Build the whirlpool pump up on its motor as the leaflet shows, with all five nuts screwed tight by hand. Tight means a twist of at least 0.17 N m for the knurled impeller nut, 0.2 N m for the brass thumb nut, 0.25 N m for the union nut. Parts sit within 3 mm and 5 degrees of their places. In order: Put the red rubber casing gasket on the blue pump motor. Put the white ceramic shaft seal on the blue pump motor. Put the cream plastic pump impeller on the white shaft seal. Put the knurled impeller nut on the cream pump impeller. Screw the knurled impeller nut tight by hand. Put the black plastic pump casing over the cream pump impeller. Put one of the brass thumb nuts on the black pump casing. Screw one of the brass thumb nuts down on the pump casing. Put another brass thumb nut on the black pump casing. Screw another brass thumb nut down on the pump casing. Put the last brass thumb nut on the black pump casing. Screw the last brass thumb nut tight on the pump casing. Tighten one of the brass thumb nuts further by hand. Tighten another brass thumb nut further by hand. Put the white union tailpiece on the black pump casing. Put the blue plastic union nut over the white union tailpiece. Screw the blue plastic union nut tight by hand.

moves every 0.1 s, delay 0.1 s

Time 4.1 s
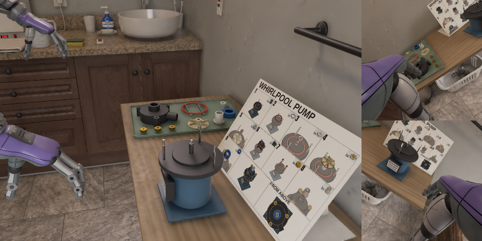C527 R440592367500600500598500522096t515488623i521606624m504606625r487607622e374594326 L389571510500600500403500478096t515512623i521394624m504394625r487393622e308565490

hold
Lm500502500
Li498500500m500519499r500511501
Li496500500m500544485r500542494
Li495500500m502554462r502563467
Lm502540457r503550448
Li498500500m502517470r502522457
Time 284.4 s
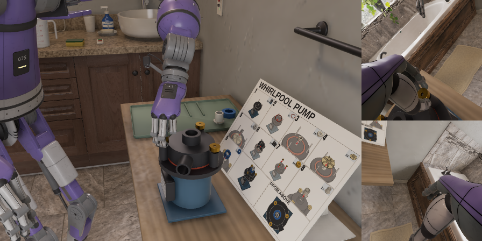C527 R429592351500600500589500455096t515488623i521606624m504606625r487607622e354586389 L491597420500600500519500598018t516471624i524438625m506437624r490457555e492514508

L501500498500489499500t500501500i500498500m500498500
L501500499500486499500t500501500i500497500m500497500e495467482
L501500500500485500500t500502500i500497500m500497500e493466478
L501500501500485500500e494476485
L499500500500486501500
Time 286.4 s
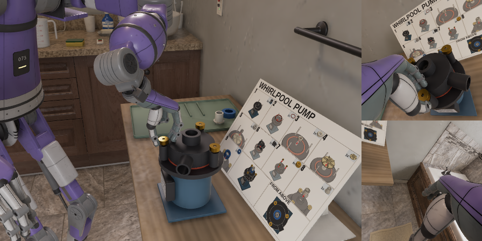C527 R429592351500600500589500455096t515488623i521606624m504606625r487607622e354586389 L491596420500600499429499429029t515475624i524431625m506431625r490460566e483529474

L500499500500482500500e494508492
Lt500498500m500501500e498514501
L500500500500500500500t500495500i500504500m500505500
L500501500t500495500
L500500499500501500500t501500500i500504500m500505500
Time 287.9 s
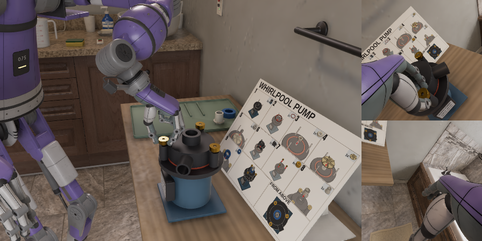C527 R429592351500600500589500455096t515488623i521606624m504606625r487607622e354586389 L491597420500600500401500513018t516471624i523438625m506438624r490460560e490522490

L501500499500559500500t500482494i499505498e505483541
L501500499499557500500m499507497r500499498
L501501500499556501500e499471514
L501500499499546501500
L501499498499530500500i499507498m500508497r500498499
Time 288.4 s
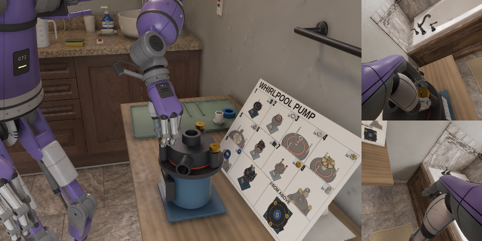C527 R429592351500600500589500455096t515488623i521606624m504606625r487607622e354586389 L491597420500600501459499591017t516469624i523437624m506437624r490459557e492512507

L501500498499517500500t499482494m500509497
L500500499500514501500e494479481
L501500498500513501500e493480479
L501500497499511500500t499485495i500505498m501507497
L502500498499511499500t499487496i500504499m501506498e508529520
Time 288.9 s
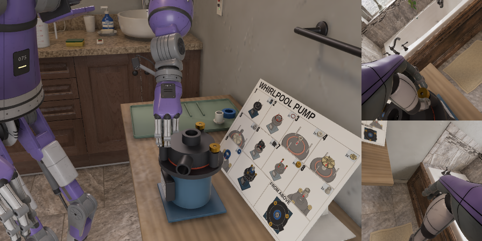C527 R429592351500600500589500455096t515488623i521606624m504606625r487607622e354586389 L491597420499600501496499600017t515470624i523437624m505437625r490457556e489499499

L502500499499512500500t499484495
L502499499500513500500t500481494m500506498
L501499499500512500500t500487496i499503499m500505498e503527513
Lt500497499i500501499m500501499
L501500499499500500500t500501500i500499500m500499500
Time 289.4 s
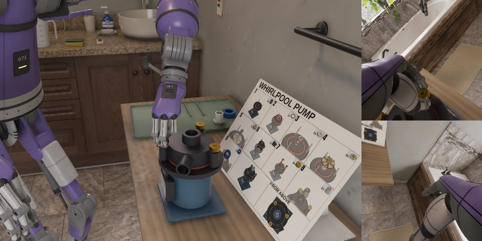C527 R429592351500600500589500455096t515488623i521606624m504606625r487607622e354586389 L491597420500600500517500599018t515471624i524438624m506438625r490457556e492513508

L501500498500492500500t499502500i500499500m500499500e498483492
L501500499500486500500t499502500i500498500m500498500
L501499499500484500500t499502500i500498500m500497500e494465480
L500501501500484500500m500498500e495476485
L499500501501484500500i500501500
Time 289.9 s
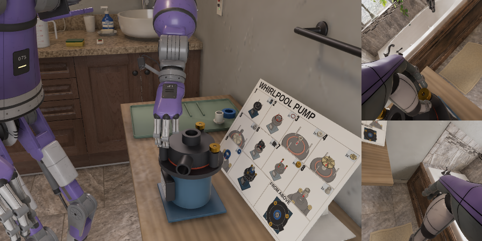C527 R429592351500600500589500455096t515488623i521606624m504606625r487607622e354586389 L491597420500600500503500600024t515474624i524435624m507435625r490457556e491505504

L499500500500483500500i500501500m500499500r500501501
L500500500500479500500i500498501m500498500r500502505e506534521
L501501500500467500500r500501505
L502499500500455500500m500498500r500501505
L501499500499447500500i500498500r500501505e500528486
